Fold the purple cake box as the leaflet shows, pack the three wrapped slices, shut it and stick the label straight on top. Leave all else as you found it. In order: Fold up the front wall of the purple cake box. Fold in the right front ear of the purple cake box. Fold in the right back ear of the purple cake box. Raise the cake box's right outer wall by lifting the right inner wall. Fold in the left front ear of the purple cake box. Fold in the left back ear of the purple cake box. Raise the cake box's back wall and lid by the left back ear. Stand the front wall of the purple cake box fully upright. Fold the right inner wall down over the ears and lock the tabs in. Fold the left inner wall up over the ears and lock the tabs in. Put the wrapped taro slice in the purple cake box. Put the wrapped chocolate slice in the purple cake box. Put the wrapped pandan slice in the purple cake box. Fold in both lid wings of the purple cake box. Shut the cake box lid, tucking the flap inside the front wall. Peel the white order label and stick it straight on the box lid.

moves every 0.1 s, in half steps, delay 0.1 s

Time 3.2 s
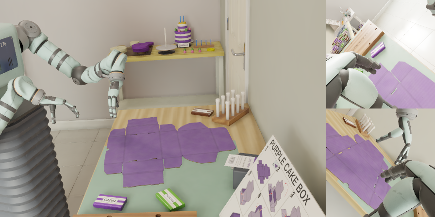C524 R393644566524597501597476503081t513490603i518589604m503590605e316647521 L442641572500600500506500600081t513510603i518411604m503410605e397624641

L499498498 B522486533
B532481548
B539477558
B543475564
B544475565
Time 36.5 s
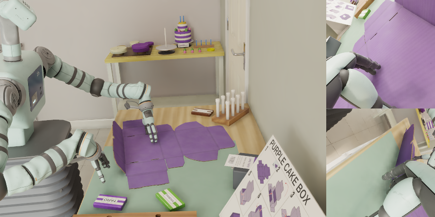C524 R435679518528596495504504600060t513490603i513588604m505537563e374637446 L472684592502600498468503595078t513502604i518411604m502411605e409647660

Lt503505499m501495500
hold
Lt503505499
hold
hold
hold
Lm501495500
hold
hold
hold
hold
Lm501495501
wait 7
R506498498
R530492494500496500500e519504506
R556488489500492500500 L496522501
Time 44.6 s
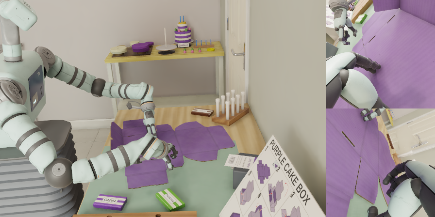C524 R497682532539591512524477594029t513511590i513568591m505537562e410649477 L473684591502600497475504597081t512507602i518411604m504409605e411646659

Lt501499500m501524502
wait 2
R510508509500494500500 L497522510m501524502
R517518517500490500500 L497524510t501499501
R519518519500490500500
R517516517498490501500 Lt502498501m500524502
R508508518
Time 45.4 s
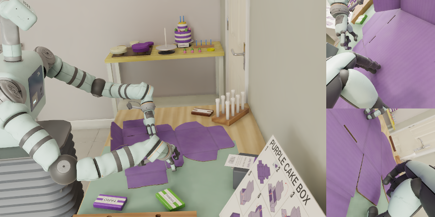C524 R500685534538591515519477595029t513511590i513568591m505537562e413649482 L473684591502600496475504597081t512508602i518411604m504410605e411647658

R501502516
R500500517t501499500
R498500518 L497526510
R498498513 Lm500524502
R499494509t502500500
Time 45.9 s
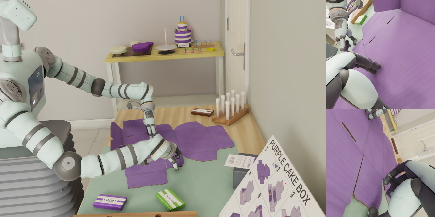C524 R501686538538591515516478596029t512510591i513568591m505537562e415648485 L473684591502600496476504597081t513508603i518411604m504411605e411646658

R501484508
R501470508 L497526510t501498500m500521502
R498458513 Lm500520502
R497452522t502502500 Lt501498500
R497448533t502502499 Lm500519502
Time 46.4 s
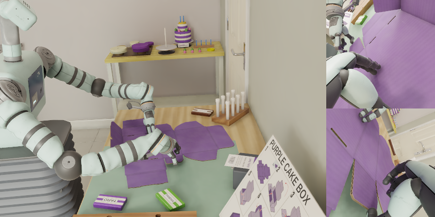C524 R501681540538591515516478596031t512509591i513568591m505537562e416647484 L473684591502600496476505597081t513508602i518411604m504413605e411647658

R495450546 Lm500518502
R492470562t502503499
R490492574t503502499 Lm500517503
R488514576
R492538575t507500500 Lt499496501m500514503
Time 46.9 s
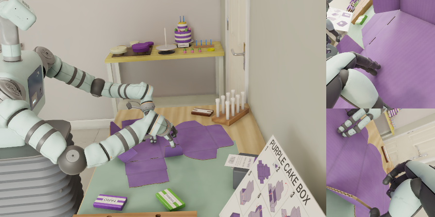C524 R499669552538591514516478596027t508512590i513568591m505537562e420644486 L473684592503600496475505597081t515510602i518411604m503415605e410647659

R496560567t509496501 Lm501513503
R500564555t508493502 Lm501513503
R497544539t504496501 Lt499497500m500512503
R495532521 Lm499511503
R497496497t500498500 Lt497496500m499510503
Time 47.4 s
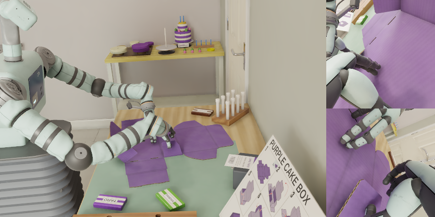C524 R497681569538592514516478596029t517511591i513568591m505537562e420649498 L473684592502600495475505597081t515510602i518411604m505415606e410647659

R497458473 Lm499509503
R494448447t498499500 Lt497497501
R484454429t497500500 Lt496497500m499508502
R459462432t497501500e466502433 Lm499507502
R438470439t497501500
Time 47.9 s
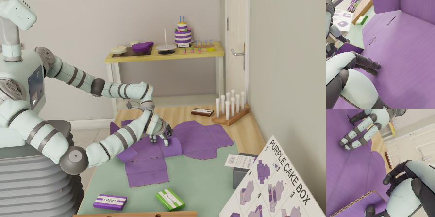C524 R494673559538591515516478596030t516509591i513568591m505537562e418647488 L473684592503600495475505597081t514509602i518411604m504414606e410647659

R435482436 Lm499505503
R445494428 Lt496496501
R469512418 Lm499504503
R493526407
R502534404 Lm499503503
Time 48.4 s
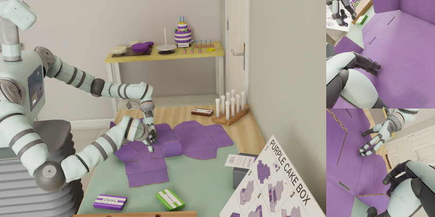C524 R480669540539591515516478596030t513510591i513568591m505537562e404647469 L473684592503600495475505597081t513509602i518411604m504414606e410647659

R503538406 Lm499502502
R501538411e466506480 Lt498497500
R501536419 Lm499501502
R501528436
R503518459 Lm499501502
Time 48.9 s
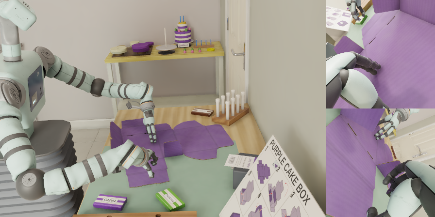C524 R480679515538591515516477596030t513510591i513568591m505537562e394648461 L473684592502600496475505597081t512508602i518411604m504413605e410647659

R502510480 Lm499501502
Lt499498500m499500502
R502500499
R502498499500500500500 Lm499500502
Lm499500502
R503500501 Lm499499502
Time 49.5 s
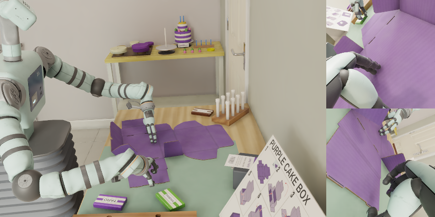C524 R480682509538591515516477596030t513510591i513568591m505537562e393647460 L473684592502600496475505597081t512507602i518411604m504412605e410647659

Lt500499500
hold
R502500499
Lm499499502
hold
hold
Lt501500501m499498502
hold
hold
hold
Lt501500500
hold
hold
Lm499498501
hold
hold
Lm499498501
Lt502500500
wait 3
R503518509500498500500
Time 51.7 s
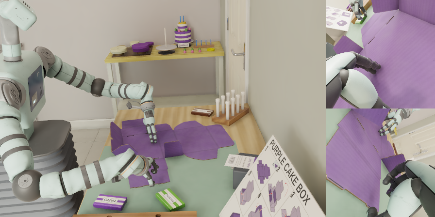C524 R480682509538591515516477596030t513510591i513568591m505537562e393648460 L473684592502600496475504597081t513506603i518411604m503410605e411646659

R505534520500496500500 Lt502501500
R503524520
R501508516
R500502517
R500502517t502500500
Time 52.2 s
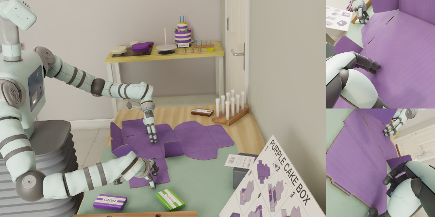C524 R480686513538591515515478596029t511510591i513568591m505537562e394650463 L473684592502600496475504597081t513506602i518411604m503410605e411646659

R501500515
R500498513503500501500t504503499
R500488513
R501476515t505505498 Lm499497501
R500464519497500499500t505506498
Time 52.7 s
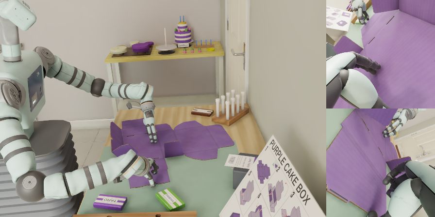C524 R480685514538591515515478596033t510507592i513568591m505537562e394650463 L473684592502600496475504597081t513507602i518411604m503411605e410647659

R498458524493500498500t505507497 Lm499496501
R498458530487500498500t504508497
R498462537485502499500t505508496 Lm499495501
R496468542492502501500t504508496
R496474544501500502500 Lt503499500
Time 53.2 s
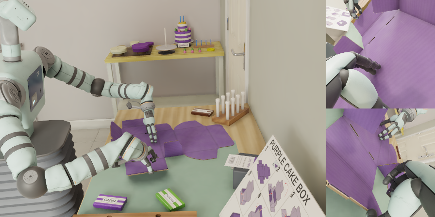C524 R479675518540592506514487598031t512509591i513568591m505537562e398644460 L473684592503600496475504597081t513508602i518411604m503412605e410646659

R498480537516500503500t504504497 Lm500495501
R499486532529500505500
R497494527535500505500t503499499 Lm500495502
R495496523535500505500t501497500
R496502520527498503500t500496500 Lm500496502
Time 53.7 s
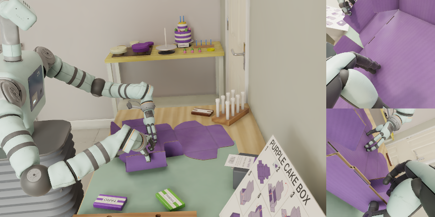C524 R478669528537591521515472595023t516517588i513568591m505537562e398646462 L473684592502600496475504597081t513506602i518411604m503410605e411646659

R498506518514494504500t499495500
R498508507496488506500t498495500
R500508494479484505500
R500508487472482504500t499496500
R500506487472482504500t499497499
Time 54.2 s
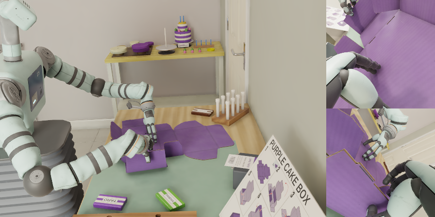C524 R477671530530591528508468595028t514511590i513568591m505537562e400646464 L473684592503600496475505597081t514506602i518411604m504410606e410647659

R500504487472484505500t499498499
R500504489474484505500t499499499 Lm499495500
R501504491480488503500 Lm499496500
R502502493486492503500
hold
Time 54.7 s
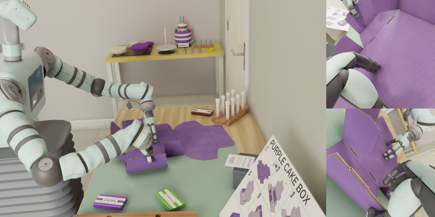C524 R476673527525597509494492600030t513510591i513568591m505537562e408638464 L473684592503600496475505597081t514506602i518411604m504409605e410647659

Rt499500499
Lm499497501
Rt500499500i501495500
Rt501500500 Lm499498501
hold
Ri500495500
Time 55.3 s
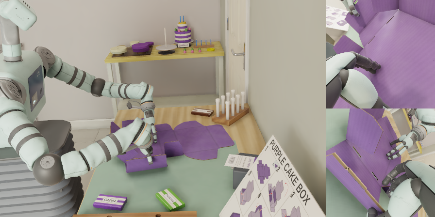C524 R476673526524597507492495600029t513509591i514565592m505537562e409638464 L473684592502600496475504597081t514506602i518411604m503409605e411646659

Ri500495500
Rt499500500i500495500
Ri501495500 Lm499498502
Ri501495500 Lm500499502
Ri501495500
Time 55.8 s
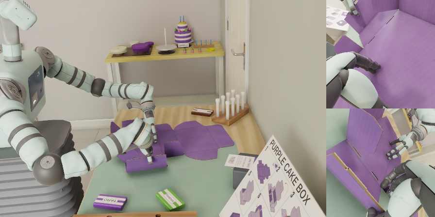C524 R476673526524597507492495600025t513509591i514558592m505537562e409638464 L473684592502600496475504597081t514506602i518411604m503409605e411646659

Ri500495500
Ri500495500
Ri500495500
Ri500495500
Ri500495500 Lm499499502
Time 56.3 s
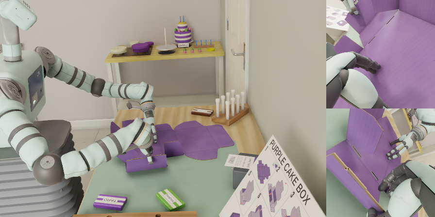C524 R476673526524597507492495600022t513509591i515551592m505537562e409638464 L473684592502600496475504597081t514506602i518411604m504410605e411646659

Ri500495500 Lm499500502
Ri501495500
Rt500502500i500498499
Rt500508499i501495496m500500499
Rt501515497i502490492m500500497
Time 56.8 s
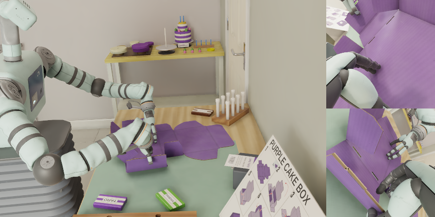C524 R476673526524597507492495600019t512509591i516545592m505537562e409638464 L473684592502600496475504597081t514506602i518411604m503410605e410647659

Rt502519496i503487490
Ri502490493m500500497
Rt502516494i502489494m500500497
Rt503516493i502490495 Lm500500502
Rt502516492i502489494m500500497
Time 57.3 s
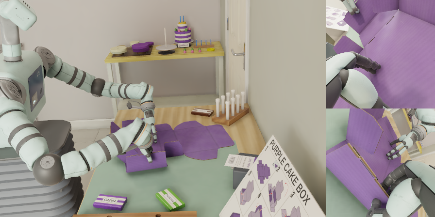C524 R476673526524597507492495600000t513524590i518536585m505537558e409638464 L473684592502600496475504597081t514506602i518411604m503410605e410647659

Ri503488491
Rm500500498
Rt503515490m500500498 Lm500501502
hold
hold
Rm500501499
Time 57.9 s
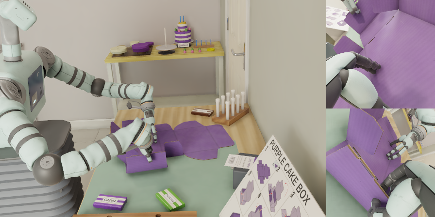C524 R476673526524597507492495600000t513525592i517536588m505537554e409638464 L473684592503600496475504597081t514506602i518411604m503410605e411647659

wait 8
Lm500502501
hold
hold
hold
R502474512489500498500
R500450523480498496500 Lm501502503
R499444534480500498500
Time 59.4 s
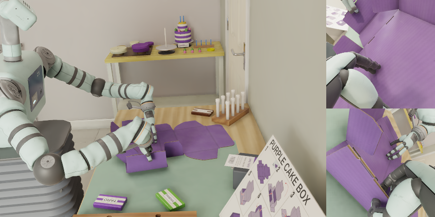C524 R476671527525597504492498600000t513525592i517536588m505538553e410636464 L473684592502600497475504597081t514507602i518411604m503410604e411646659

R497444546480500498500t502515490i503487489m500500499
R495450553482500498500
R494458557482500498500
R494466561482500498500
R491474567482500498500i503486488e544480553
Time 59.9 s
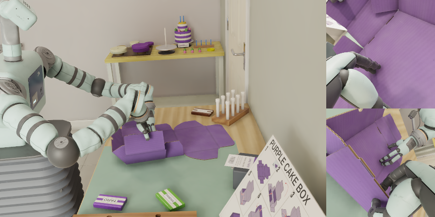C524 R475657539527595486492517598000t513525592i517536588m505538552e421625469 L473684592502600496475504597081t514506602i518411604m503409605e411646659

R491482571482500498500 Lm501503503
R489490572480500496500i503486487
R489500572482500498500
R490508569485500499500i504485484
R490518567489500498500 Lm501504502
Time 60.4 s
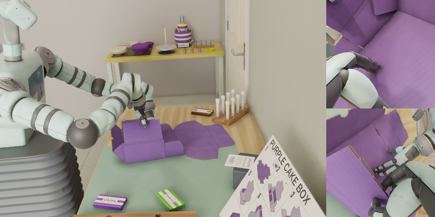C524 R472655557529591469493534594000t513526592i517537590m505538552e432621485 L474684592502600496475504597081t515506602i518411604m503410605e410646659

R491524565493500498500
R493524553496498499500t502514491i505485482
R494518538 Lt501500500
R498496507 L494526502508502506500
R505476477 Lt501499500
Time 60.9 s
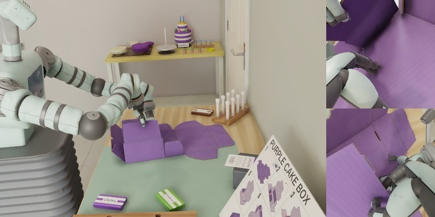C524 R470662570531587462493542591000t513525592i517538591m505538552e435622499 L474684592503600496475504597081t514507602i518411604m503411605e410646659

R509466459 Lm502502503
R509466448505500502500
R511472439510502503500e483502445 Lm503502503
R510478437513502502500e476510443
R509484446511500502500e477506451 Lm503502502
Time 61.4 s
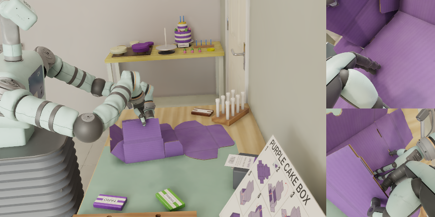C524 R471656559530589466493538592000t514525592i517537590m505538552e433620488 L473684592502600496475505597081t513507602i518411604m503411605e410646659

R507488459510500503500e483500464 L496526499
R505492477
R503492490
R501494497
Rt500514491i504485482
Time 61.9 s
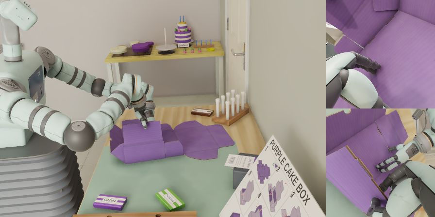C524 R473654550529592472493531595000t514525592i517537589m505538552e429621480 L474684592502600496475505597081t514507602i518411604m504410605e410647659

hold
hold
R500498500t499511494i503487487
Rt500508499i501493497m500500504
Rt500495509i498513514m499501526
Rt499479513i497538518m498520546
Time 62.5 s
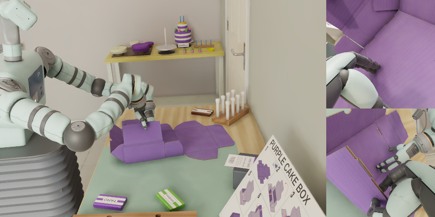C524 R473654550529592472493531595000t514525593i517536590m505537554e429621480 L474684592502600496475505597081t514507602i518411604m503410605e411647659

Rt499469510i500550512m498549547
Rt499472504i502535503m499553529
Rt500482499i503519498m500538509
Rt500491498i502508498
Ri501505499
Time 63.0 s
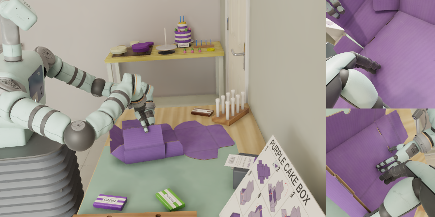C524 R473654550529591472493532595081t513492604i517585605m503587605e430621480 L473684592502600496475505597081t514507602i518411604m503410605e411647659

Ri501503499
hold
Ri500501500
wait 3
Lm502503502
hold
hold
Lt500500501
hold
Lm503504502
hold
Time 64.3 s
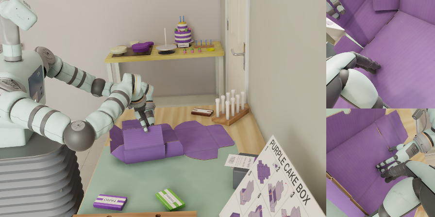C524 R473654550529591472493532595081t513489603i518589604m504589605e430621480 L473684592502600496475504597081t514507602i518411604m503410605e411647659

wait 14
Lm503504503
hold
hold
hold
hold
hold
hold
hold
hold
hold
hold
hold
Lt499500500
hold
hold
hold
hold
hold
hold
hold
Lm502505502
hold
hold
hold
hold
hold
hold
hold
hold
hold
Lm503505503
hold
hold
hold
hold
hold
hold
hold
hold
hold
Lm503505502
hold
hold
hold
hold
hold
R502476499 L492502507
R500454506 L488478515
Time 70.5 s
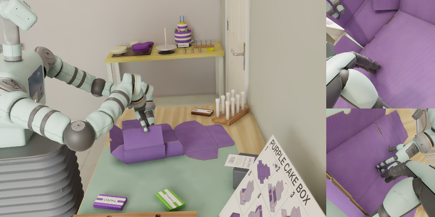C524 R473653550529592472493531595081t513489603i518589604m504589605e430621480 L473684592502600497475504597081t513506603i518411604m503410605e411646659

R495460535506504504500 L476454534
R488480568514508510500 L460436554t500503501m499499500
R485502586518512515500 L450432564t500504501m498496499e473474562
R490520582520516516500 L448434565m497496498
R499546547526518519500 L441444563502500499500
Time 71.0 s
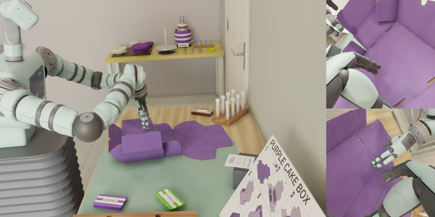C524 R471648566518596480497521598081t513489603i518589604m504589605e434617488 L464671605501600500476501597081t513510603i518411604m505412607e407641671

R510568511526518521500 L432458560504500499500m499499499
R514584491525516517500 L420478549503500497500
R511594488522512514500 L409494542504500494500
R504590492512508509500 L403504542506500494500e416494550
R497582497 L402508541506502494500
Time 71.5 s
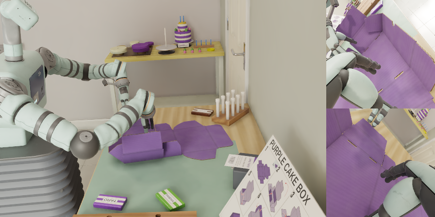C524 R473670569500600499510501600081t513489603i518589604m504589605e428633490 L444664619506600503475498597081t513510603i518411604m503411605e390635690

R497564499 L402508541506502494500
R497546499 L405510537506500492500
R499532498 L418522526507500489500e404496521
R499522498 L436536512506500487500
R499512496 L473550490504500488500
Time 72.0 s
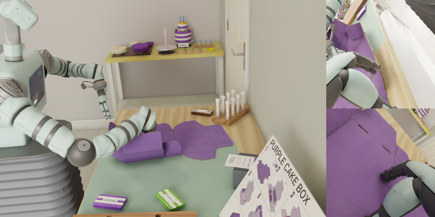C524 R473684569500600500510500599081t513489603i518589604m504589605e424642492 L420669628516598509475495597081t513510603i518411604m503411605e362631700

L508556474504500486500
R499510498498500501500 L520548472502500489500
Rm500499502 L514534480502500493500
L507516489501500496500
L501502496501500497500
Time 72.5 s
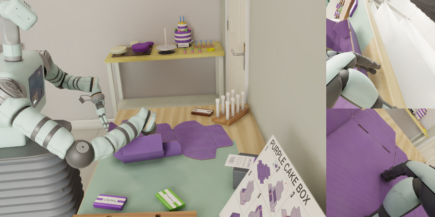C524 R473684569501600502511498599081t513489603i518589604m504590604e423643492 L421681623526596511474496597081t513510603i518411604m503411605e356644693

Rm499499502
hold
hold
Rt499501500
L503498501
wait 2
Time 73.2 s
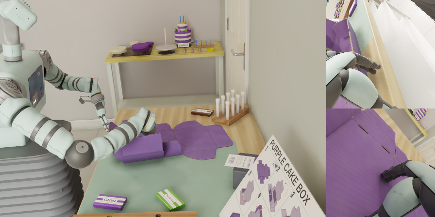C524 R473684569501600503511497599081t513489603i518589604m503590605e423643492 L421681623526596511474495597081t513510603i518411604m503411605e356645693

Rt500501500
hold
Rt500502500
hold
Rt500502500m499498501 Li499500500m500508500
Rt500502500 Li498500500m500529494
Rt501503500 Li496500500m501547476
Rt501504501 Li496500500m502543464
Rm500497502 Lm502525466
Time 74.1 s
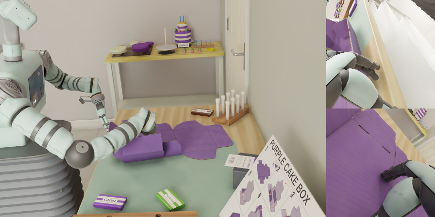C524 R473684569501600502511498599081t513491603i518589604m503591605e423643492 L421681623526596511474496597073t513510603i516411604m503438599e356645693

hold
Lm500502492
Rm500496502 Lm500501495
hold
hold
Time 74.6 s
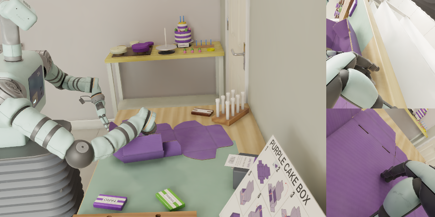C524 R473684569501600502511498599081t513492603i518589604m503591605e423643492 L421681623526596511474496597060t513510603i513412604m505463565e356645693

hold
hold
hold
Rm499495501
hold
hold
Rt501502500
hold
hold
hold
R499510498m500495502
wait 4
Rt500502500m500495501
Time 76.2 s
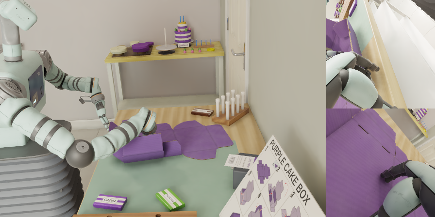C524 R473684569501600502510498599081t514493603i518589604m504590605e423643492 L421681623526596511474496597060t513510603i513412604m505464563e356645693

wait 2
Rm499495502
Rt499502501
R497514497 L516492509500502500500e509498501
R499520496m499495502 L540484522500504500500
R499522496 L558476522499504503500
Rt500502500m500495502 L568470512498502507500
L570466495500500511500
